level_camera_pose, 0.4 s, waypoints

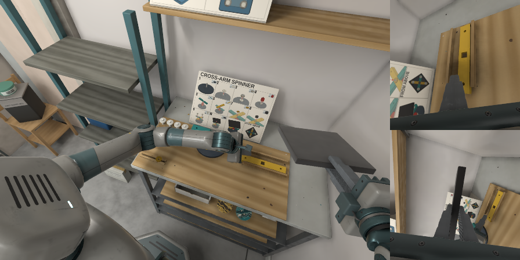R 379 448 253, 17 37 91, -6 93 -37, 16. L 271 786 502, 61 74 27, -12 43 -89, 0. Camera 851, 1 77 64, 100 -2 0
R595612313517537591494593463016 L568696375561574527488543411000

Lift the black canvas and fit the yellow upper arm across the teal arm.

R595612313517537591494593464000 L563702377561575528488543411000
